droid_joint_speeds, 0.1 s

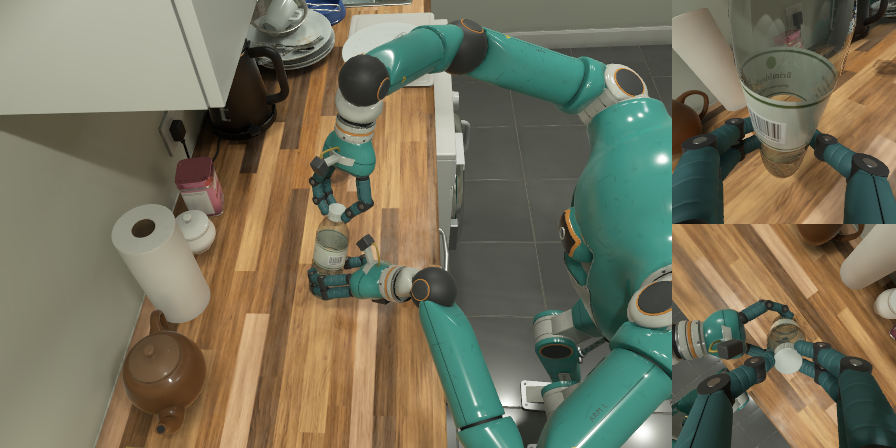R joints 138 32 -70 59 -78 93 -84, 577 70 241, 23 22 -95, 82 -57 6, 19, tips 0 -16 145, 12 19 146, -12 21 146. L joints 76 64 -38 123 -140 58 -62, 608 99 104, 79 -44 -43, -59 -75 -31, 44, tips 0 30 144, 12 -30 146, -12 -31 146. Torso joints 399. Camera 456 700 983, 13 -62 -77, -99 -8 -10

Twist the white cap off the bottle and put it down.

[-0.04, 0.00, 0.11, 0.03, -0.10, 0.07, -1.92, 0.97, 0.000, 0.000, 0.000, 0.000, 0.000, 0.000, 0.000, 0.000, 0.000, 0.00, 0.00, 0.00, 0.00, 0.00, 0.00, 0.00, 0.77, 0.000, 0.000, 0.000, 0.000, 0.000, 0.000, 0.000, 0.000, 0.000, 0.000]
